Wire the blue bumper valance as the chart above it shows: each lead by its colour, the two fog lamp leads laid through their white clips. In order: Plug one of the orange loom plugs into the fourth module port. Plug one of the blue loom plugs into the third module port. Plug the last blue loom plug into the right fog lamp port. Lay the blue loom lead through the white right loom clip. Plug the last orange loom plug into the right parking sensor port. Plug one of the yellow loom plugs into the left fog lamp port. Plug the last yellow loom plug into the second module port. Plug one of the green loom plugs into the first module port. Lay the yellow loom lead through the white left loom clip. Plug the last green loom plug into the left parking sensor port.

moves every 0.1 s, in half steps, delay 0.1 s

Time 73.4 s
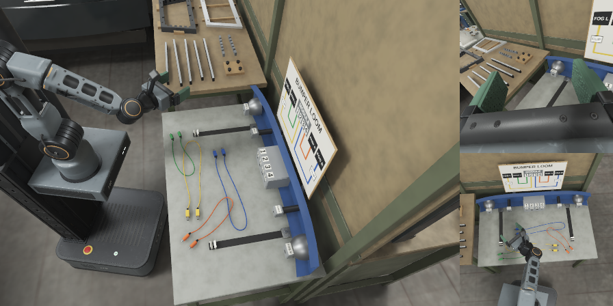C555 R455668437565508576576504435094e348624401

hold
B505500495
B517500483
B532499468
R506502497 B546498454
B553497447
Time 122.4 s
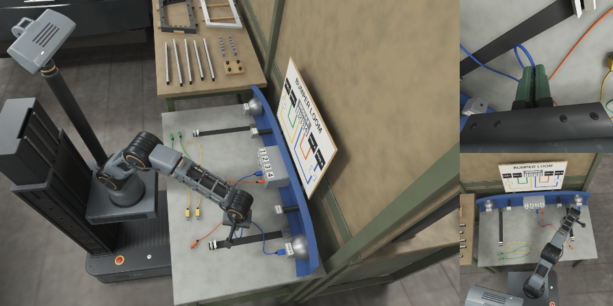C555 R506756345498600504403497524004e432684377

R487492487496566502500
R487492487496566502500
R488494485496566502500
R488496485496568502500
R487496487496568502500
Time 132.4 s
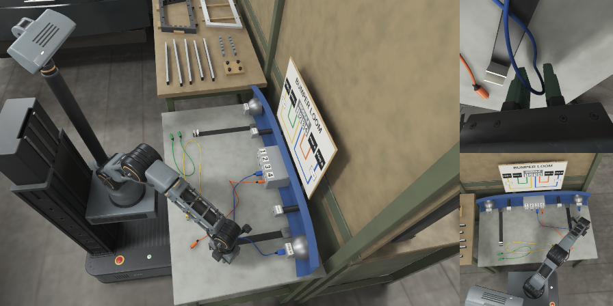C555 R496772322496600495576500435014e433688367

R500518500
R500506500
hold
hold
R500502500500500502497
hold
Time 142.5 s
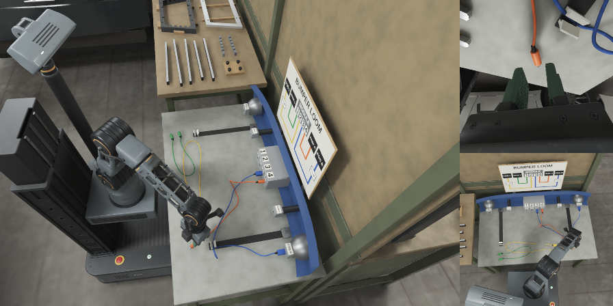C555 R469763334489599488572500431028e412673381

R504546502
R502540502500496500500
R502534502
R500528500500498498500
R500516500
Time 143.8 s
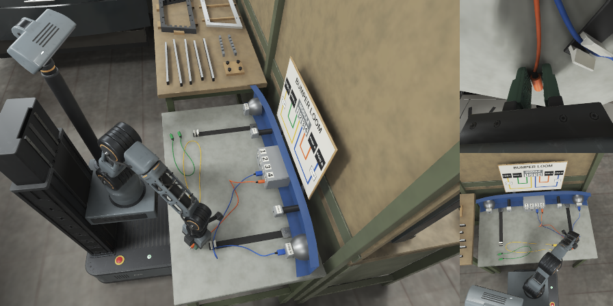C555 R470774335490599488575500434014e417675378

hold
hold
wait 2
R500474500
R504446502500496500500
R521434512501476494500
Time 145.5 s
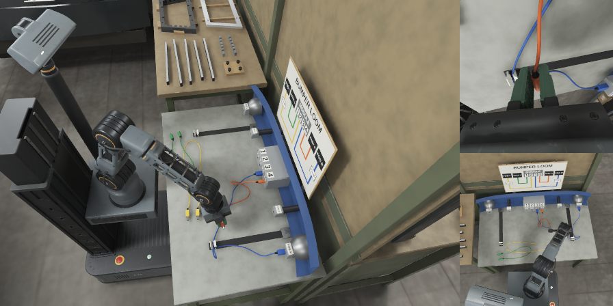C555 R498757352528595486585482549012e413672387

R553498526485432504500
R552500522487432509500
R552502518489432511500
R551504516492432515500
R549506513494432517500
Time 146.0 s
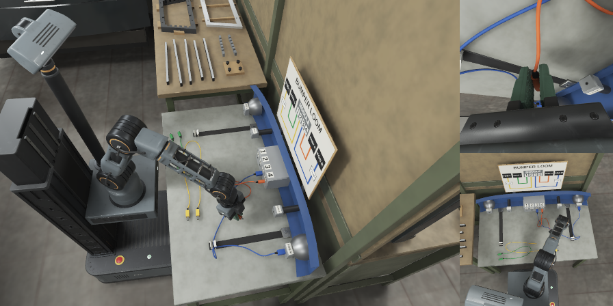C555 R511758357526596492546495588012e423677385

R549508513494432515500
R549508513496432516500
R555510514498436514500
R559514515501442512500
R559520513501462506500
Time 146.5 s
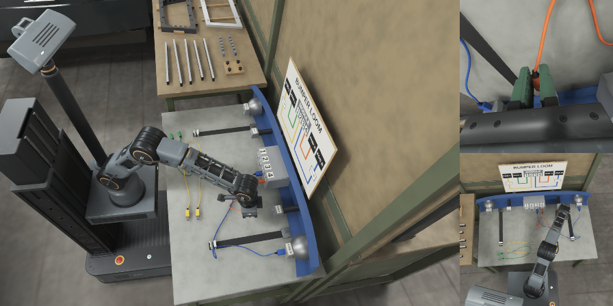C555 R525760361514599502489500599012e439688382

R551522510500484502500
R530514505
hold
hold
hold
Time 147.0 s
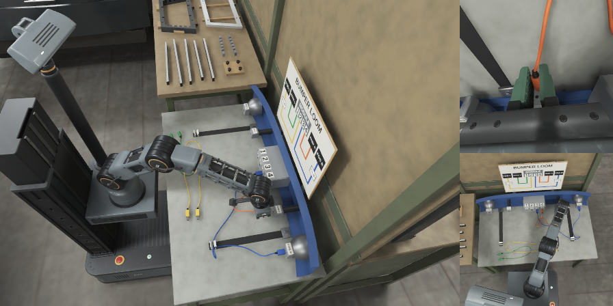C555 R532763362513599502482500598012e445694382

hold
R504500498
R509500495
R511500493
R509500493
R510500497
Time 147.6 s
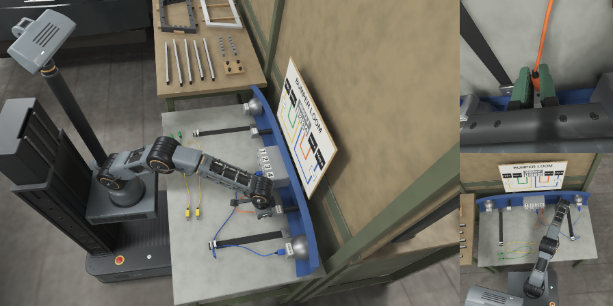C555 R533763361513599502482500598012e447696381

R512500499
R512500499
R512500501
R512498501
R512500503
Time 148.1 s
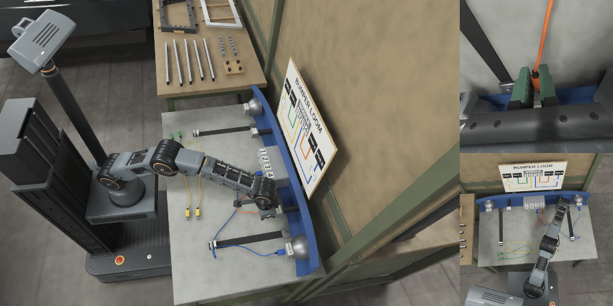C555 R537763361512599502482500598012e449699381

R512500501
R514500502
R516500502
R516500502
hold
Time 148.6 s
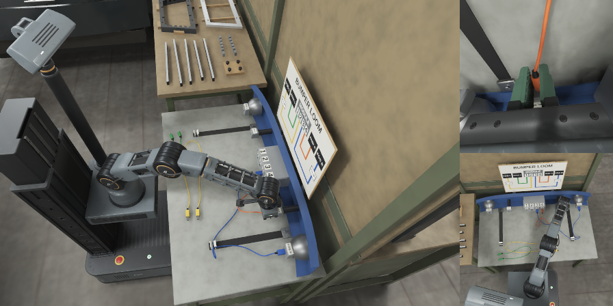C555 R539763361512599502482500598012e452702381

R508500501
hold
hold
R506500501500500498515
R504498500500500498513
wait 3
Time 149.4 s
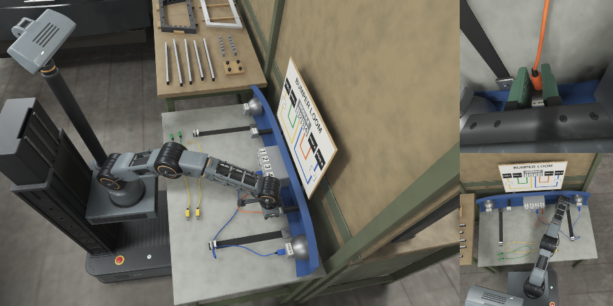C555 R539763362512599503482500598025e452702381

hold
hold
hold
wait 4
R494476497
R484450496500502500500
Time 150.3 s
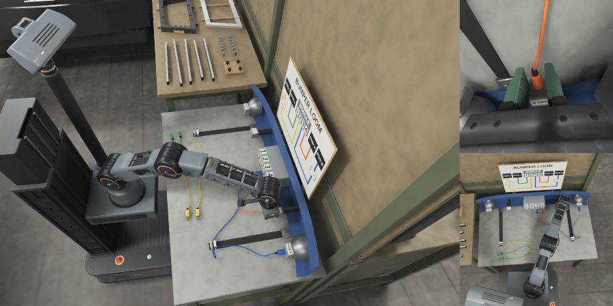C555 R539761361512599503482500598025e451701381

R458436495500510496500
R432444498499520492500
R417466505500540486500
R416492511502556480500
R416508513504564478500
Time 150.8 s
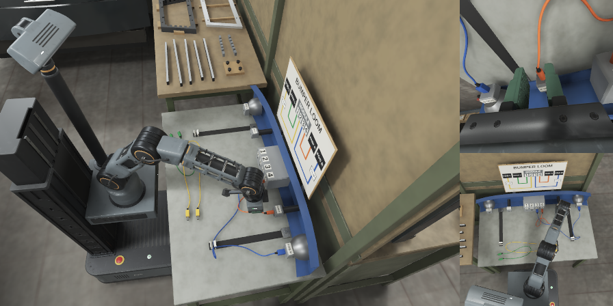C555 R522750362523597498509500600025e431681385

R414510515506566479500
R414512517506566483500
R414516515504566486500
R412518514503566494500
R412518514500566498500
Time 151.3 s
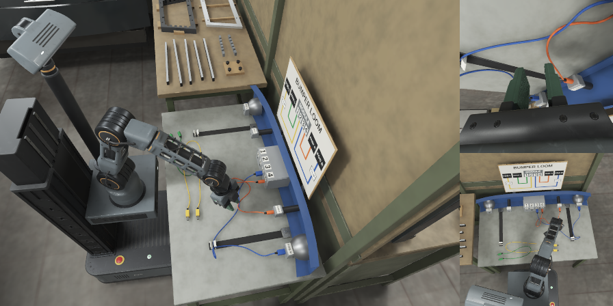C555 R499754366533593484564491576025e408671391

R412518510496566504500
R414518511491566507503
R416518511487564509500
R420518509485562508500
R431514506485552504500
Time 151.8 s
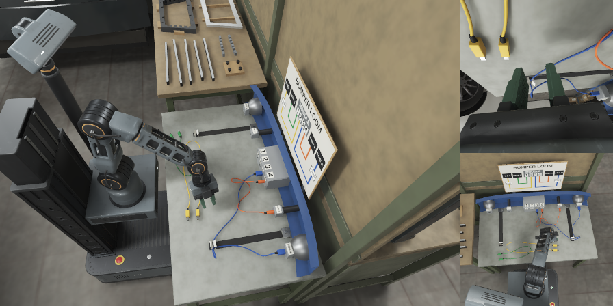C555 R477759369513592462596498528028e398669395

R447510506488540503500
R469506505492524501500
hold
hold
hold
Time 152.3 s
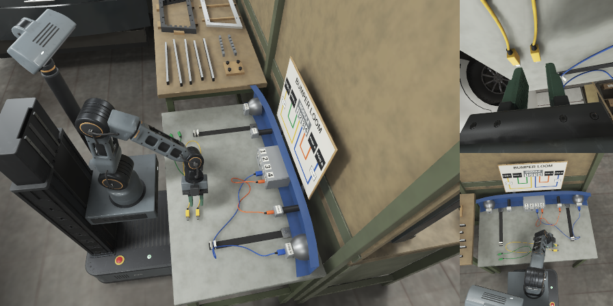C555 R469760370505589455600499509028e396668396

hold
R501520490
R502540480
R502548482502500502500
R499542490
R498536496
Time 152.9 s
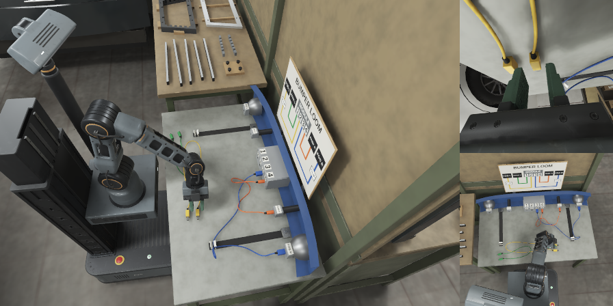C555 R470768366504589455600500509028e403669395

R500528500
R500516500
R500506500
hold
R500502500498500500472
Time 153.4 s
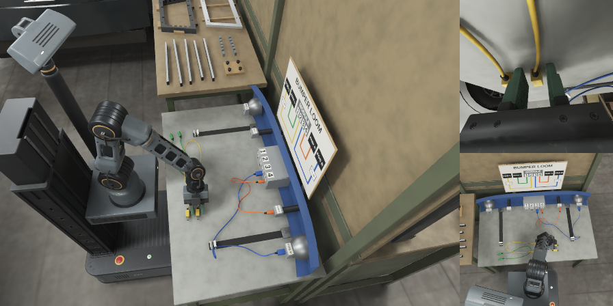C555 R470773366504589455600500510028e406670394

hold
hold
hold
hold
hold
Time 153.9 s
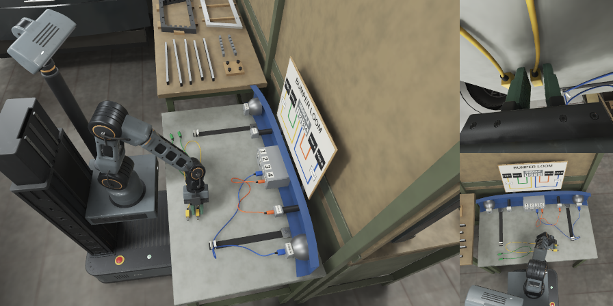C555 R470773366505589455600500510014e406670395

hold
hold
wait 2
R498474498
R500446502502498500500
R507428527508492499500
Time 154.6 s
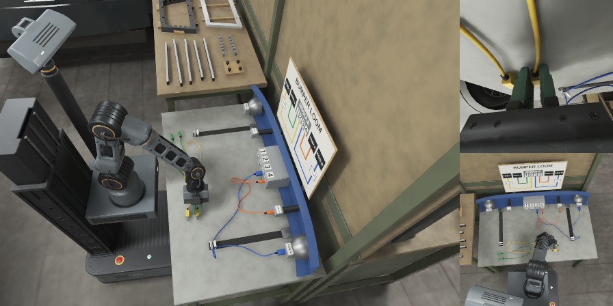C555 R470769366505589455600500510013e401669395

R516430554514484500500
R525452585523476496500
R532476608529468495500
R535490621531464493500
R535490623531462489500
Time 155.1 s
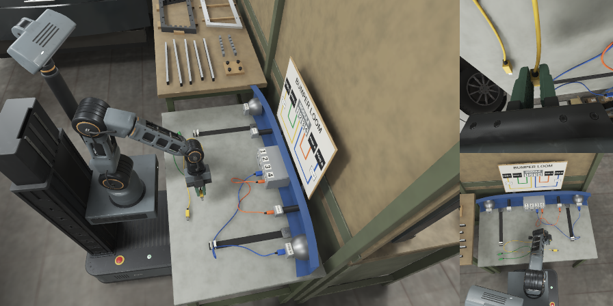C555 R475756386514595473595494529013e393668396

R533490622532464487500
R531490620532464485500
R531490618534464486500
R531490616534464484500
R531490616536464484500
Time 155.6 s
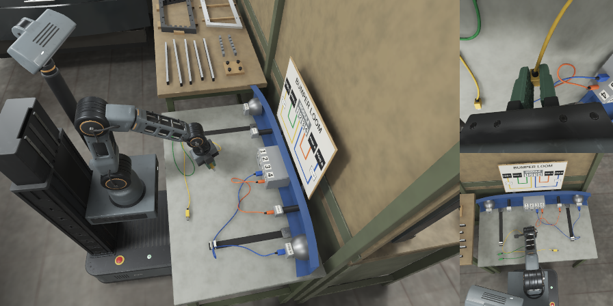C555 R483754418529595507580472554013e395668397

R528488614538466482500
R528488610540466480500
R528488610540468480500
R526488606540470480500
R524486605543470479500
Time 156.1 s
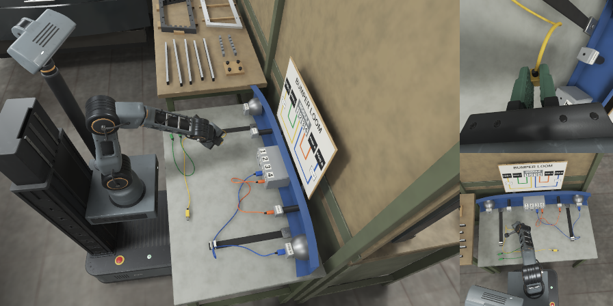C555 R490751447535581548555441559013e403669401

R525486603547472477500
R525486601547474475500
R523484597547476473500
R524484595547478471500
R524484595548480469500
